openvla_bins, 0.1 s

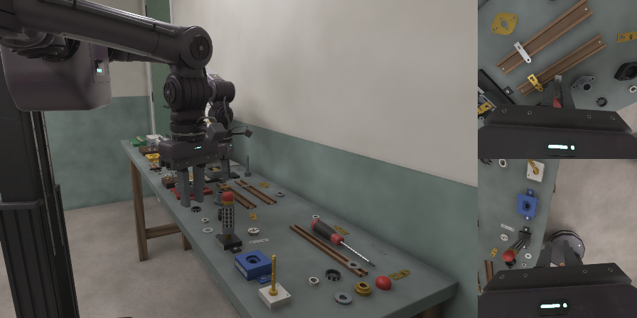R -93 78 649, 1 97 26, -69 19 -70, 23. L -42 58 1116, 9 97 23, -19 24 -95, 12. Base. Camera 411, -1 -97 -26

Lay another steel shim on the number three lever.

128 128 128 128 128 128 52 113 127 130 128 155 134 20 128 128 128
